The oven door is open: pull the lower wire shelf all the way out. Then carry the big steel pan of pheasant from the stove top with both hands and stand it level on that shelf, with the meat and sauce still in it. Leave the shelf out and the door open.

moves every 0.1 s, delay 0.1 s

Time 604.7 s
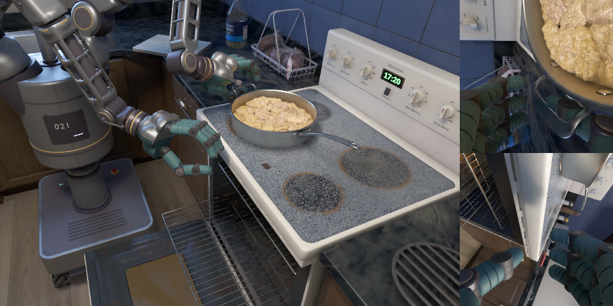C536 R487653463589528465536408518044t500462731i537535734m500535734r463535734e362527495 L521635570565546561467589469035t500533732i537470735m500470735r463470735e463510588

Lt500495500i500505500m500505500r500505500
Lt500495500i500505500m500505500r500505500
Lt500495500i500505500m500505500r500505500
Lt500495500i500505500m500505500r500505500
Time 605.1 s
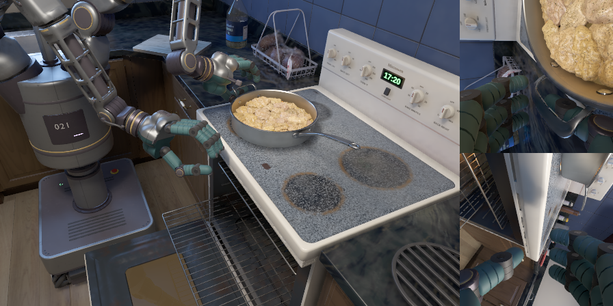C536 R487653463589528465536408518044t500462731i537535734m500535734r463535734e362527495 L521635570565546561467589469024t500528732i537475735m500475735r463475735e463510588

Lt500495500i500505500m500505500r500505500
Lt500495500i500505500m500505500r500505500
Lt500495500i500505500m500505500r500505500
Lt500495500i500505500m500505500r500505500
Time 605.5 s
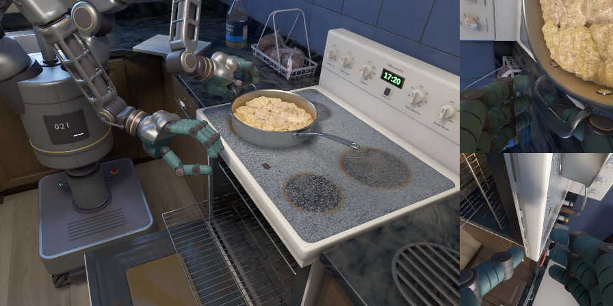C536 R487653463589528465536408518044t500462731i537535734m500535734r463535734e362527495 L521635570565546561467589469012t500522732i537481735m500481735r463481735e463510588

Lt500495500i500505500m500501500r500505500
Lt500495500i500505500r500505500
Lt500500499i500505500r500505500
L499498501t500501500i500505500r500505500
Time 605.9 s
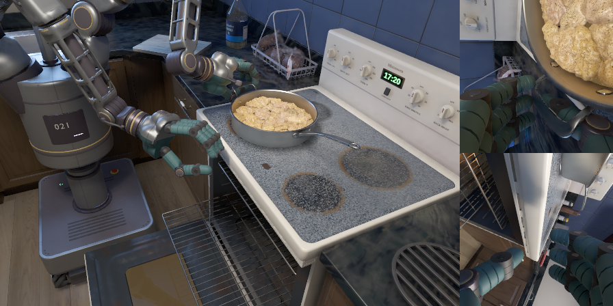C536 R487653463589528465536408518044t500462731i537535734m500535734r463535734e362527495 L521635570565546561467589469008t500518732i537487735m500481735r463487735e463510588

Lt500492497i500503498m500506498r500503498
Lt500482493i500506496m500510496r500506496
Lt500476489i500509495m500514495r500509495
hold
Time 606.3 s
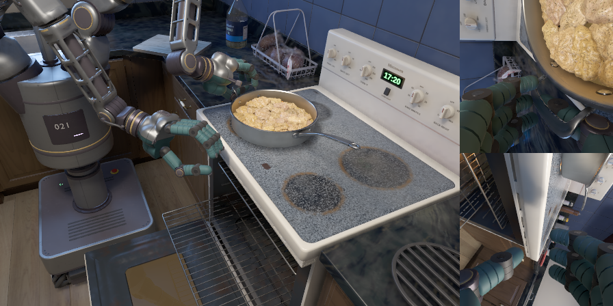C536 R487653463589528465536408518044t500462731i537535734m500535734r463535734e362527495 L521636570565545561467589469003t500513730i537492732m500482735r463494731e463510588

Lt500481491m500515494
Lm500516494
Li500507497
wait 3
L499497501
L501497501499501501500
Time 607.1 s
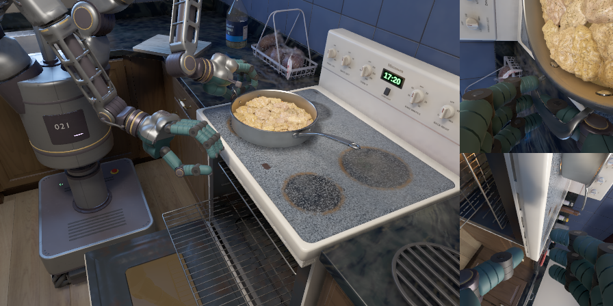C536 R487653463589528465536408518044t500462731i537535734m500535734r463535734e361526495 L521636570565544562468590469002t500513730i537492732m500482735r463499729e464511587

L503497502
L506497504499502501500
L508497506499503502500
L513497508499505502500
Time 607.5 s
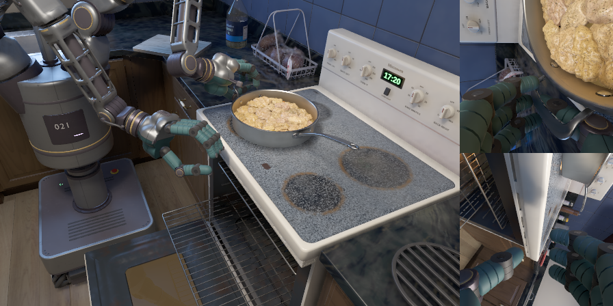C536 R487653463589528465536408518044t500462731i537535734m500535734r463535734e362526495 L524636571567544560467590471001t500512730i537493732m500482735r463499729e463510589

R500496501 L518497510499507501500
R505490501 L524497512499508501500
R513482502500501499500 L528497512499509502500e494491522
R523471503501501499500 L531497512499510502500e493491524
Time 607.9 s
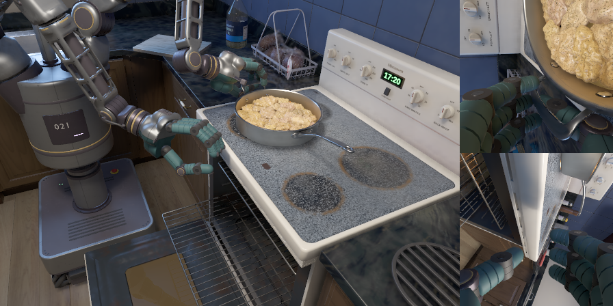C536 R490650463590528465535408518044t500462731i537535734m500535734r463535734e362525496 L534636575574544552464590475001t500512730i537493732m500482735r463499729e461507595

R531465504502500499500 L532496511498511501500t500483492e493491522
R535463504503499499500 L532497510499510501500e494492519
R536465505 L530497507499509502500e495494516
R537468506503499500500 L526497504499508502500
